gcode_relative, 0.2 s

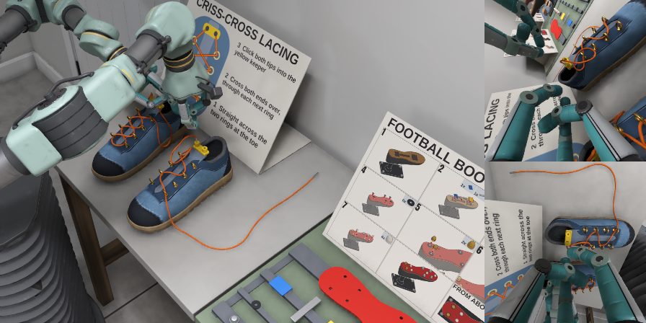R 568 82 198, 15 4 -99, -97 -17 -16, 15, tips 0 24 110, 10 6 147, -10 6 147. L 518 173 154, 65 -62 -44, -76 -45 -48, 21, tips 0 -28 102, 12 -7 147, -12 -7 147. Base. Camera 543 -878 1000, 9 71 -70, 99 -13 0

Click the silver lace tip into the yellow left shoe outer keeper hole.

T1 G91 G1 X-4.9 Y0.9 Z-5.8 A-2.1 B-0.2 C7.3 S14.9
T1 M100 (thumb) 0.0 0.0 1.1
